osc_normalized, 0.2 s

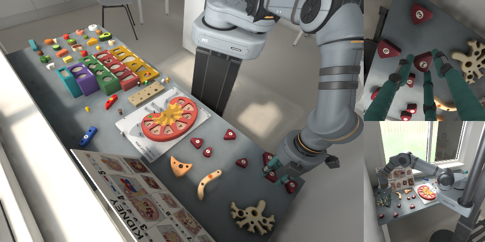R 501 382 58, 0 1 -100, 63 77 1, 44. Base. Camera 850 178 653, -56 -22 -80, -43 90 4

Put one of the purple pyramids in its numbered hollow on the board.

[-0.007, -0.244, 0.090, 0.001, 0.011, 0.211, 0.42, 0.000, 0.000, 0.000]
